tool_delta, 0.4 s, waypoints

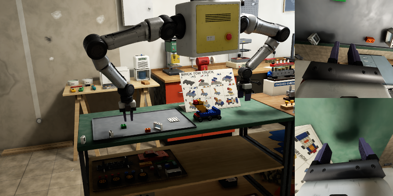R 634 514 1786, 0 100 0, 22 0 -97, 76. L -140 515 1488, 1 100 0, 99 -1 15, 27. Camera 1436, -1 26 97, 100 6 0

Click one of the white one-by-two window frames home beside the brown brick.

R500500500500500500500 L473392529501500457500
